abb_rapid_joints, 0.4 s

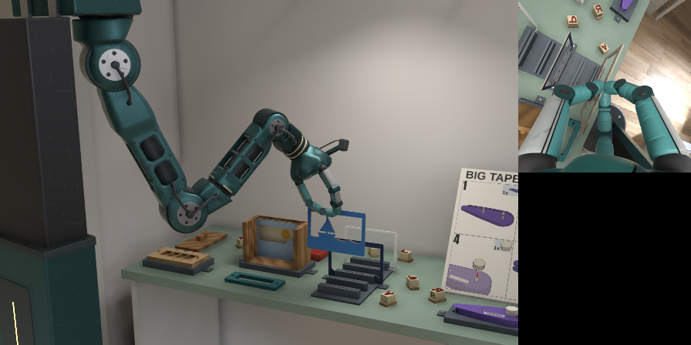R joints 27 17 119 4 -88 130, 472 -264 204, 9 -53 -85, -98 -20 3, 0, tips 0 -9 152, 6 3 150, -5 3 150. Torso joints 717. Camera -788 -1144 642, 73 64 -22, 65 -76 -2
MoveAbsJ [27.3,17.2,119.1,4.3,-88.2,130.4], vmax, fine, tool0;
g_MoveTo 0.0;
Set_thumb [0.0,-8.9,151.6];
Set_index [5.6,3.2,149.9];
Set_middle [-5.4,3.1,150.0];
Set_torso [717.0];

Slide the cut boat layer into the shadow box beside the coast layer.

MoveAbsJ [14.5,19.9,123.7,-4.9,-95.5,139.0], vmax, fine, tool0;
g_MoveTo 36.1;
Set_thumb [0.0,21.2,129.2];
Set_index [-26.4,-14.8,118.9];
Set_middle [23.6,-15.9,122.0];
